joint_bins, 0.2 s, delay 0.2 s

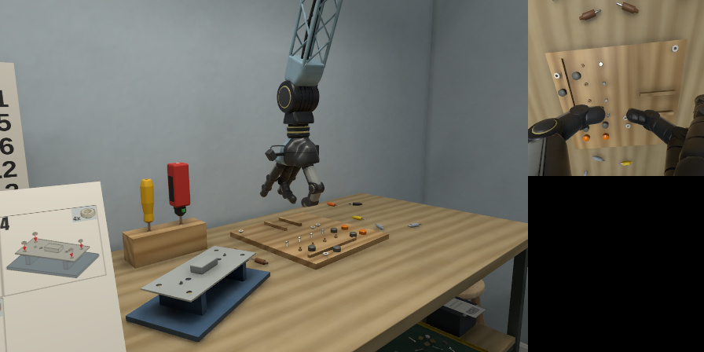R joints 33 68 0 88 0 24 -2, 645 -390 106, -1 0 -100, 86 -52 0, 32, tips 0 -29 158, 30 125 157, 0 26 160, -30 123 158. Torso joints 801. Camera 296 537 349, 43 -89 -17, -90 -43 -2

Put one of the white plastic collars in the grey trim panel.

137 138 128 110 130 137 127 53 128 128 128 128 128 128 128 128 128 128 128 128 128
